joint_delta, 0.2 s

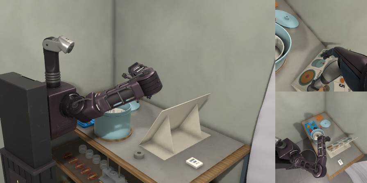R joints 138 54 -126 119 84 -65 65, 477 -189 280, -4 -1 -100, 100 -1 -4, 81, tips 13 -9 104, 20 87 105, 6 87 105, -8 34 55, -18 33 50. Torso joints 625. Base. Camera -664 -1007 835, 75 56 -34, 61 -79 4

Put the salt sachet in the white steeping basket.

R514559500439514482396500t500500500i500500500m500500500r500500500l500500499 B500500500
